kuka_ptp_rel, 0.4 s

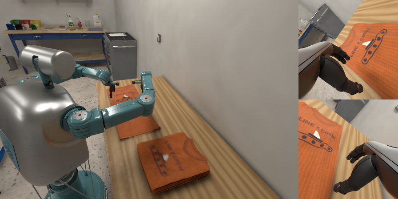R joints 102 29 -83 71 83 -59 7, 673 -127 950, 0 -1 -100, 81 59 0, 72, tips 15 3 125, 21 90 125, 4 90 126. L joints 98 15 -83 103 54 -115 113, 526 66 936, 0 1 -100, -81 -59 0, 72, tips 15 -3 125, 21 -91 125, 4 -90 126. Torso joints 218. Base. Camera -125 -710 1566, 69 45 -56, 58 -81 6

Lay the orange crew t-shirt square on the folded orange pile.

R: PTP_REL {A1 -4.24, A2 -8.94, A3 3.59, A4 -17.17, A5 9.39, A6 0.07, A7 -26.28}
R: GRIP(72.3)
L: PTP_REL {A1 3.50, A2 -9.23, A3 -8.05, A4 -10.63, A5 8.36, A6 0.38, A7 16.34}
L: GRIP(72.8)
